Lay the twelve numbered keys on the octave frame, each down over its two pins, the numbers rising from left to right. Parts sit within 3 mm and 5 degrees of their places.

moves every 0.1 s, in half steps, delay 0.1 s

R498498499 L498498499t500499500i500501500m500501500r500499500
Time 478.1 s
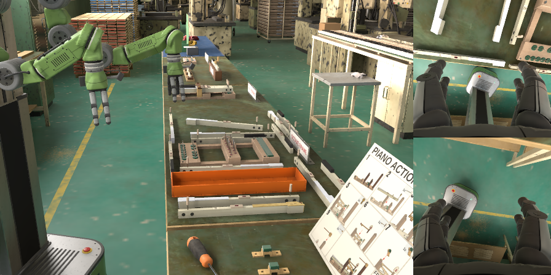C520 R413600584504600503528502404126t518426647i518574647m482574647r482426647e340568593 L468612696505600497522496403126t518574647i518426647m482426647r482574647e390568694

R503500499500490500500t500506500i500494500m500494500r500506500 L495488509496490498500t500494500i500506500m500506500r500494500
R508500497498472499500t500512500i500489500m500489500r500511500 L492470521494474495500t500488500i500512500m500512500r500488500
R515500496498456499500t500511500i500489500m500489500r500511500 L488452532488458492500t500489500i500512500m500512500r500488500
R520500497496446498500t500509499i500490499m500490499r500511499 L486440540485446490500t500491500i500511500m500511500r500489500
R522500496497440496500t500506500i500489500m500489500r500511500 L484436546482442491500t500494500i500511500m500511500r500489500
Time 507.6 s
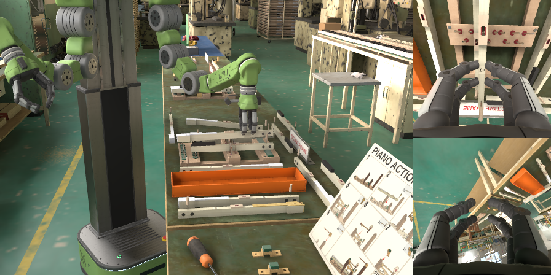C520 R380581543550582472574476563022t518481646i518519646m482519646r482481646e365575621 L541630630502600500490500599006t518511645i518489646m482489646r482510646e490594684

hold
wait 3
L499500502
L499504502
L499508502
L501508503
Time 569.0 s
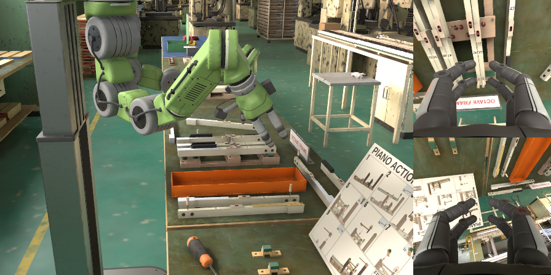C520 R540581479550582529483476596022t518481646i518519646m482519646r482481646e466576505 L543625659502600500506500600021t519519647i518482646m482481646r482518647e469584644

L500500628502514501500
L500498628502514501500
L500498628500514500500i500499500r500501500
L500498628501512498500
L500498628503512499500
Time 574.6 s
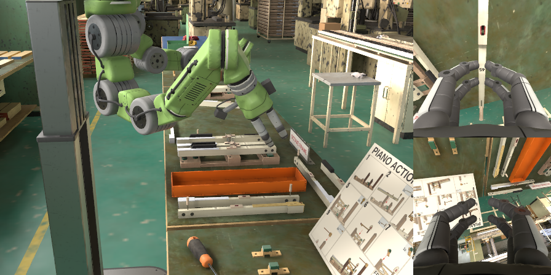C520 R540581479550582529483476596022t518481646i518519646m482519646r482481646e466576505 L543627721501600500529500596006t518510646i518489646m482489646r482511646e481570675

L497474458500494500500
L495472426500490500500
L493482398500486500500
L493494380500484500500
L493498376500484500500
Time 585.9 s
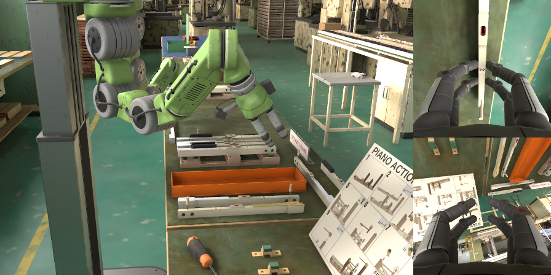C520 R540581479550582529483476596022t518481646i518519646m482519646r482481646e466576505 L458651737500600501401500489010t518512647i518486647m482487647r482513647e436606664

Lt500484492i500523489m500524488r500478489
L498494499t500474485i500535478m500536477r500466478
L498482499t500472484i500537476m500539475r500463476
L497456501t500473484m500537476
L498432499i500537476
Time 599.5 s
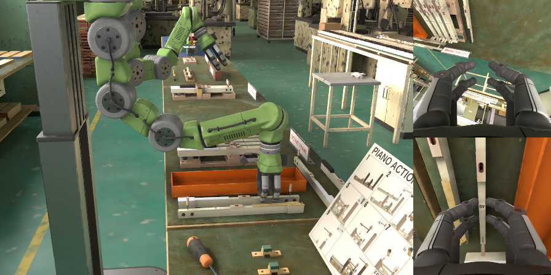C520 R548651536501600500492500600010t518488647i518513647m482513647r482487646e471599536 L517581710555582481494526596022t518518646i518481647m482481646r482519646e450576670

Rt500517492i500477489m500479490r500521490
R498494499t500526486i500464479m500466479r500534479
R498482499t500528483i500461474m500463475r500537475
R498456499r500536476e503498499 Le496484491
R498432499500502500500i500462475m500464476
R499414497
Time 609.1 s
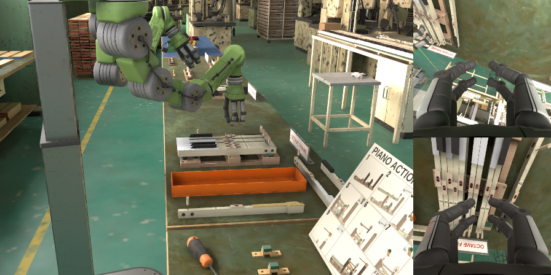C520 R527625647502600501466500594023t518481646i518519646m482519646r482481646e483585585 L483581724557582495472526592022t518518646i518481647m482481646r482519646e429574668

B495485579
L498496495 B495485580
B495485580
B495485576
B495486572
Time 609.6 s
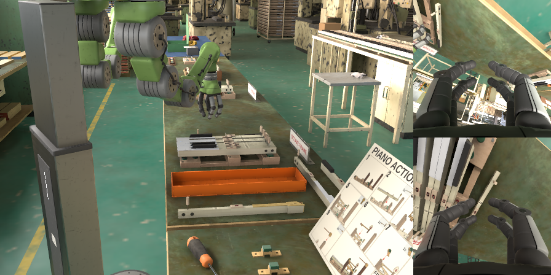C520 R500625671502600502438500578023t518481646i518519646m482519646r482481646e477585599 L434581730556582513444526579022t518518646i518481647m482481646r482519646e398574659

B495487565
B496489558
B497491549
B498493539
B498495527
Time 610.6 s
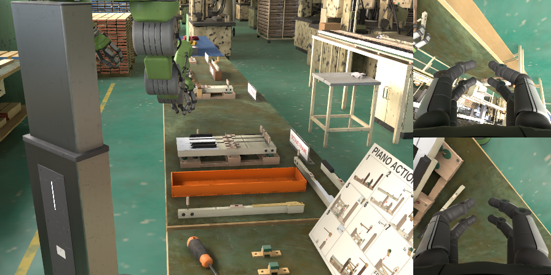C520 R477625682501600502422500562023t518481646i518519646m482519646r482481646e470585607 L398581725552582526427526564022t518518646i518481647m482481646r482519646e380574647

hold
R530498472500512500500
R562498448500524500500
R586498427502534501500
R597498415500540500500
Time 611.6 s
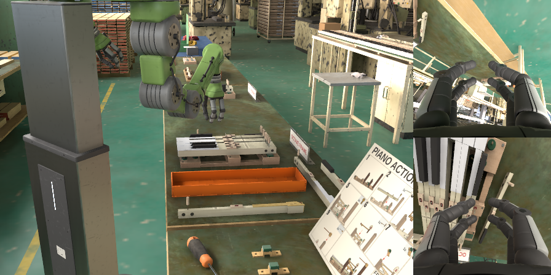C520 R513624648501600502468498595023t518481646i518519646m482519646r482481646e483591582 L398581725552582525427526564022t518518646i518481647m482481646r482519646e380574647

R592500398498554499500t500501500i500499500m500500501r500500501
R594500402497556501500t500504499i500495498m500495498r500505498
R596498403497558501500t500499501i500502501m500502501r500498501
R600500405498560499500i500502501
R601500407498560499500m500503501r500497501
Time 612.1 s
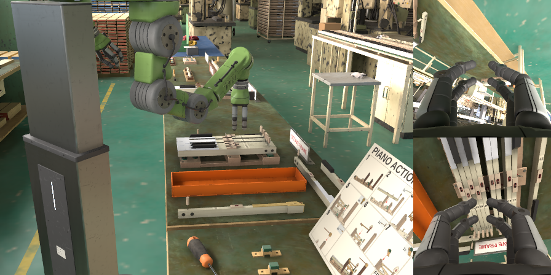C520 R535624625501600501514499599018t518483646i518517646m482516646r482484646e487591572 L398581725552582525427526564022t518518646i518481647m482481646r482519646e380574647

R603500411500558500500
R604498414500556500500
R606498415498554499500
R606498415498552499500
R603498415498550499500
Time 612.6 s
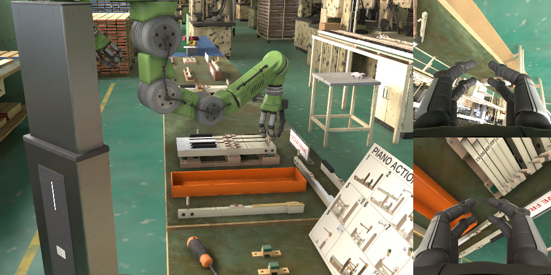C520 R563625603500600500561500579021t518482647i518518647m482518647r482482647e499590566 L398580725552582526427526564022t518518646i518481647m482481646r482519646e380574647

R604498414499548497500
R601498410499544497500
R599498407499542497500
R595496405499542497500
R592496403499542497500
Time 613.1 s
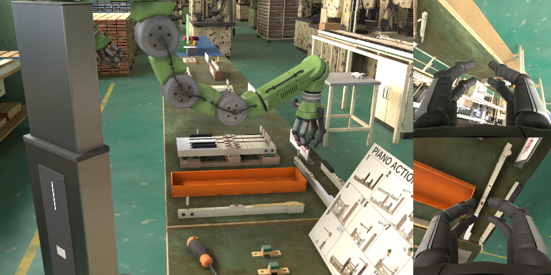C520 R592625577500600500590500543021t518482647i518518647m482518647r482482647e522587559 L399580725552582526427526564022t518518646i518481647m482481646r482519646e380574647

R587496398499540497500
R584502397501538498500
R570522406501532498500
R557542419499526497500
R533556452499516497500
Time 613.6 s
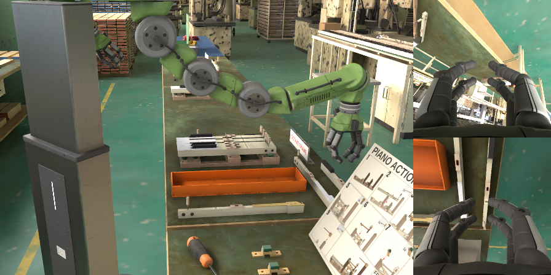C520 R611628553499600500599501515021t518482647i518518647m482518647r482482647e535578550 L399580724552582526427526564022t518518646i518481647m482481646r482519646e380574647

R513556482
R501538498
R499512502499500497500
hold
Re496480503
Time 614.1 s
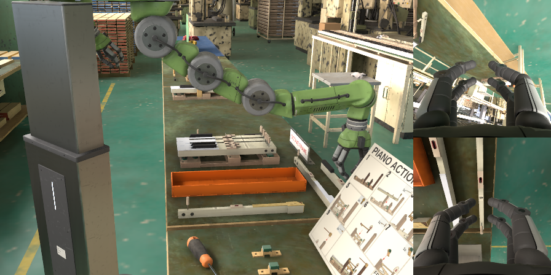C520 R615638549499600500600501510021t518482647i518518647m482518647r482482647e538575547 L399580724552582526427526564022t518518646i518481647m482481646r482519646e380574647

Re496480503
Re497480501
R496498503
hold
R495496502
hold
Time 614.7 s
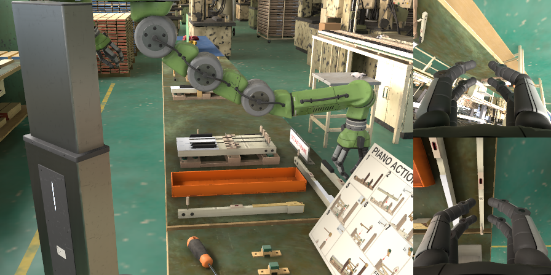C520 R614638549500600500600500510021t518482647i518518647m482518647r482482647e537576547 L399580724552582526427526564022t518518646i518481647m482481646r482519646e380574647

hold
hold
R498514495
R498530490
R497542492
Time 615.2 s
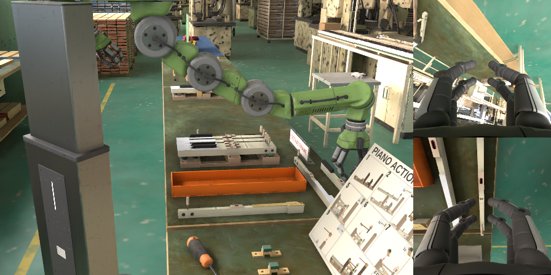C520 R614640549500600500600501510021t518482647i518518647m482518647r482482647e537576547 L399580724552582526427526564022t518518646i518481647m482481646r482519646e380574647

R497546496
R496544498
R498532499t500503500i500497500m500497500r500503500
R498518499t500505500i500495500m500495500r500505500
R498506499t500505500i500495500m500495500
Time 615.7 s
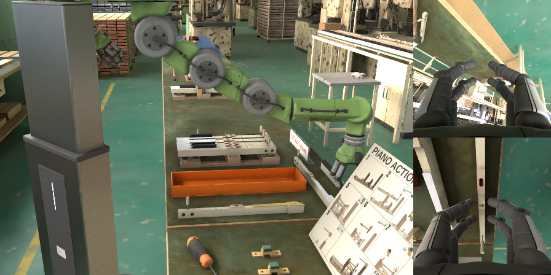C520 R614651548499600500600501510017t518484647i518516647m482516647r482484647e538575547 L399580724552582526427526564022t518518646i518481647m482481646r482519646e380574647

R498500499t500505500i500495500m500495500r500505500
Rt500505500i500495500m500495500r500505500
Rt500501500i500495500m500495500r500505500
Rt500506497i500491496m500491496r500508496
Rt500517491i500476487m500476487r500523487
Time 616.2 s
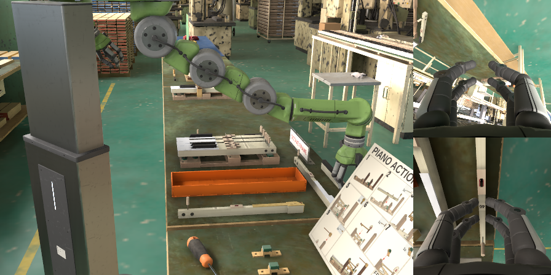C520 R614651548500600500600500510010t518487647i518513648m482513648r482487647e538575547 L399580724552582526427526564022t518518646i518481647m482481646r482519646e380574647

Rt500527484i500464476m500464476r500536476
R498490499t500528483i500462474m500463474r500538474
R496480498i500463475m500463475r500537476
R496454498t500527484
R497430501
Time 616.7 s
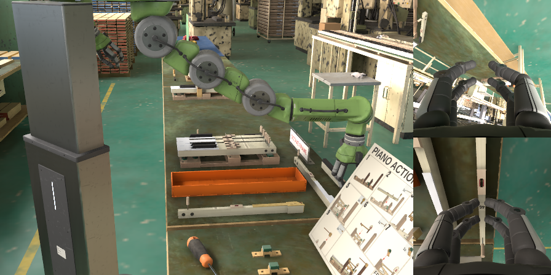C520 R614649548500600500600500510006t518489646i518511646m482511646r482489645e538576547 L399580724552582526427526564022t518518646i518481647m482481646r482519646e380574647

R497412501
R497410501
R498424499
R498446499
R498472499
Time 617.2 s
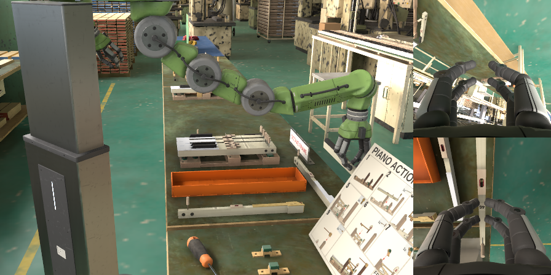C520 R614628548500600500600500510006t519489646i518511646m482511646r482489645e538575547 L399580724552582526427526564022t518518646i518481647m482481646r482519646e380574647

R498488499
hold
hold
R478480522500488500500
R453464548501474498500
R430470577501460498500
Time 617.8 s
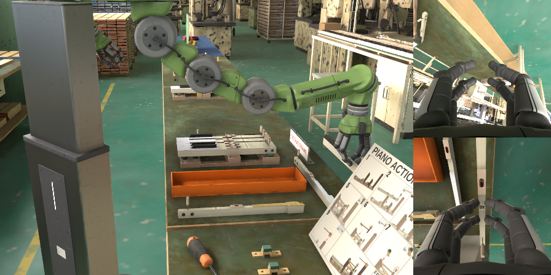C520 R612624551500600500599500516006t519489646i518511646m482511646r482489645e535578549 L399580724552582526427526564022t518518646i518481647m482481646r482519646e380574647

R416488594500450500500
R409498604500446500500
R407498603500446500500
R407498603499444502500
R408500602499444502500
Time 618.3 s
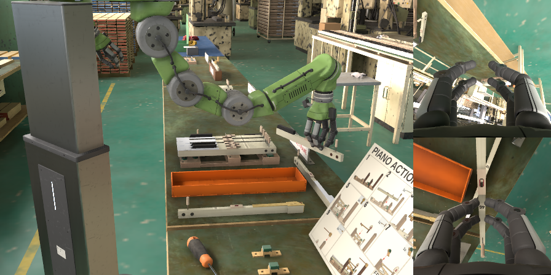C520 R590622576502600500582498557006t519489646i518511646m482511646r482489645e517588560 L399581725552582526427526564022t518518646i518481647m482481646r482519646e380574647

R410500602500444500500
R410498602500444500500
R407498603500446500500
R408500602499446502500
R410500602499444502500
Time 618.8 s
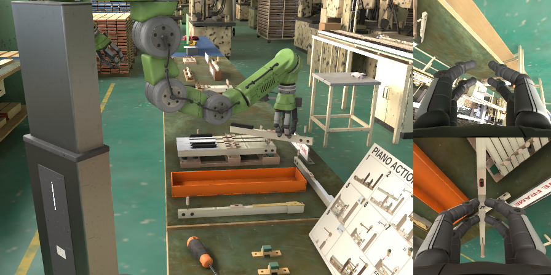C520 R566622604503600500544499590006t519489646i518511646m482511646r482489645e502589568 L399581725552582526427526564022t518518646i518481647m482481646r482519646e380574647

R411498601500444500500
R412498599500446500500
R418500591500450500500
R435510570500462500500
R457518545502474501500
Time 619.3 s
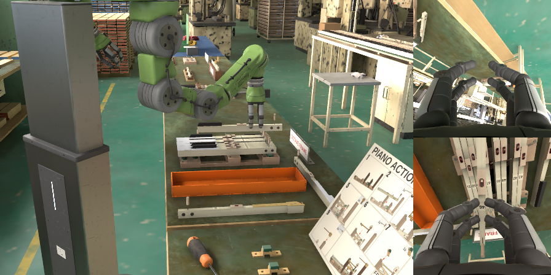C520 R546622628504600500501500600006t519489646i518511646m482511646r482489645e494589576 L399581725552582526427526564022t518518646i518481647m482481646r482519646e380574647

R481514520
hold
hold
R499498497500500500500
hold
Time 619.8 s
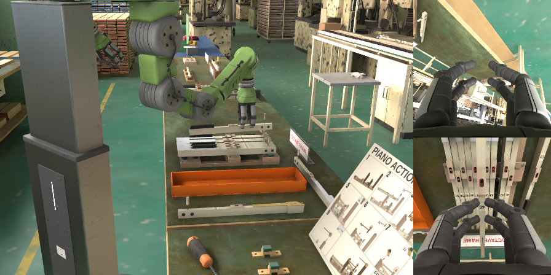C520 R540625634504600501489500599006t519489646i518511646m482511646r482489645e492591578 L399580725552582526427526564022t518518646i518481647m482481646r482519646e380574647

R501500498
R502512496501500503500
R502526496e502510496
R501532498e498510495
R501528498502500501500e497512496
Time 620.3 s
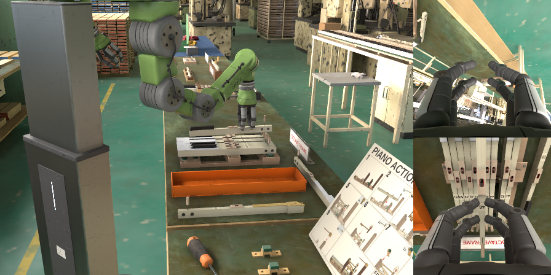C520 R540628634503600500489500599006t519489646i518511646m482511646r482489645e492592578 L398581725552582525427526564022t518518646i518481647m482481646r482519646e380574647

R499516497e499510497
Re500504500
hold
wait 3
R502498496
R503498495
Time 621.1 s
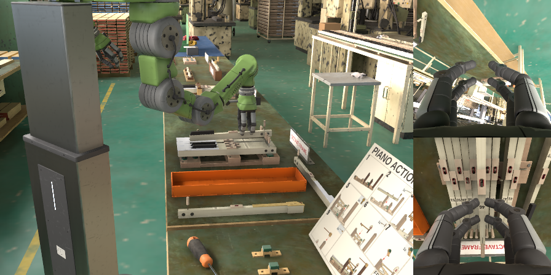C520 R540632634503600501489499599006t519489646i518511646m482511646r482489645e492594577 L398581725552582526427526564022t518518646i518481647m482481646r482519646e380574647

Rt500526485i500462474m500464476
hold
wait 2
R500500496
R500502496
R499506497
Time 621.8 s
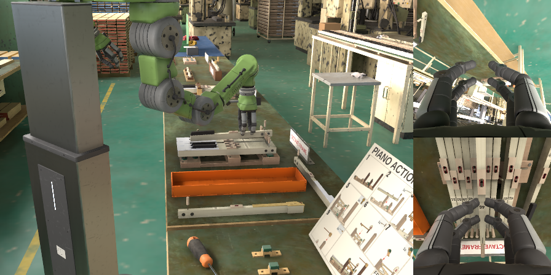C520 R541632634503600501489499599006t519489646i518511646m482511646r482489645e492594577 L398581725552582526427526564022t518518646i518481647m482481646r482519646e380574647

R501510498
R501510498
R499510497
R499510497
R499510497
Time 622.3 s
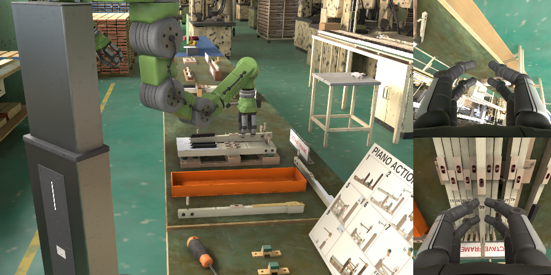C520 R541635634503600501489499599006t519489646i518511646m482511646r482489645e492596577 L398581725552582526427526564022t518518646i518481647m482481646r482519646e380574647

R499508497
R499510497
R499510497
R499510497
R501510498
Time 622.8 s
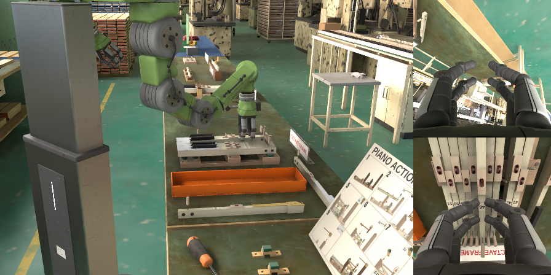C520 R541638634502600501489499599006t519489646i518511646m482511646r482489645e491597576 L398581725552582526427526564022t518518646i518481647m482481646r482519646e380574647

hold
R499502497
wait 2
Rt500520489i500470482m500471483r500529484
Rt500507497i500489495m500489496r500511496
Rt500499500i500501500m500501500r500499500
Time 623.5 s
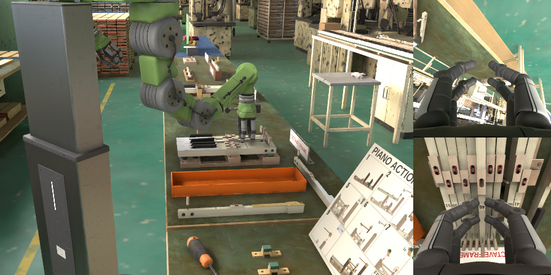C520 R541639634503600501489499599006t519489646i518511646m482511646r482489646e491598576 L398581725552582526427526564022t518518646i518481647m482481646r482519646e380574647

Rt500499500m500501500
Rt500499500i500501500m500501500r500499500
Rt500498500i500502500m500501500r500499500
Rt500495500i500505500m500505500r500496500
Rt500494500i500506500r500495500
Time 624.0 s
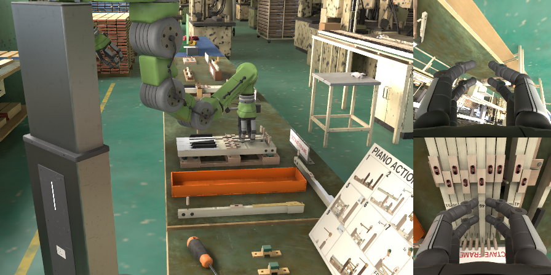C520 R540639634502600501489499599011t519487646i518513646m482513646r482486646e491598576 L398581725552582526427526564022t518518646i518481647m482481646r482519646e380574647

Rt500494500m500505500
hold
hold
Rt500499501
Rt500501500
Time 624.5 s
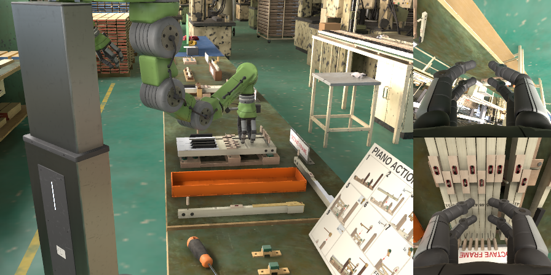C520 R541639634502600501489499599023t519480646i518519646m482519646r482481646e491598576 L398581725552582526427526564022t518518646i518481647m482481646r482519646e380574647

hold
Rt500501500
hold
R501494498
R501462498500498500500
R498432499500494500500
R492428507500478500500
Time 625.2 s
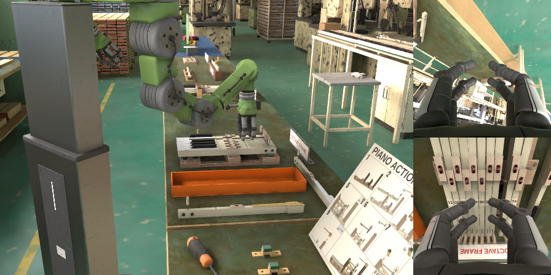C520 R541634634503600501488499599022t519481646i518519646m482519646r482481646e492596577 L399581725552582526427526564022t518518646i518481647m482481646r482519646e380574647

R484444514498458499500
R481470520497446501500
R480490521497440501500
R479498523499438502500
R479500523500438500500
